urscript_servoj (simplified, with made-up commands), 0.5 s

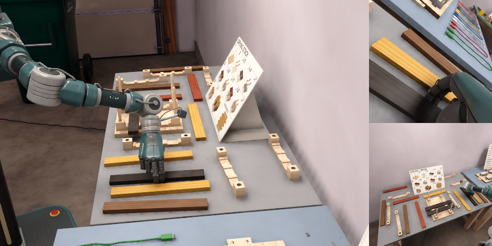R joints 63 81 -84 76 55 -83 118, 393 -653 15, 0 -1 -100, -40 -91 1, 33, tips 15 23 124, 23 71 125, 6 71 125, -10 40 64, -21 39 58. Torso joints 661. Base. Camera -35 -1748 796, 39 80 -46, 89 -45 -5
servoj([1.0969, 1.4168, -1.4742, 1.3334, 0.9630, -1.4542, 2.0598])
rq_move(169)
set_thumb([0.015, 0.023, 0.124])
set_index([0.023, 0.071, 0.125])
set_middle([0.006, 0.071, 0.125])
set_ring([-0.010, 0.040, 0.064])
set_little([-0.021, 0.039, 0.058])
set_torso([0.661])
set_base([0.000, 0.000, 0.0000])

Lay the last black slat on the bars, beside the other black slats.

servoj([1.1530, 1.5061, -1.4027, 1.5983, 0.9635, -1.6559, 2.1246])
rq_move(211)
set_thumb([0.018, 0.056, 0.113])
set_index([0.021, 0.053, 0.120])
set_middle([0.006, 0.054, 0.119])
set_ring([-0.010, 0.040, 0.059])
set_little([-0.021, 0.039, 0.054])
set_base([0.000, 0.000, 0.0004])
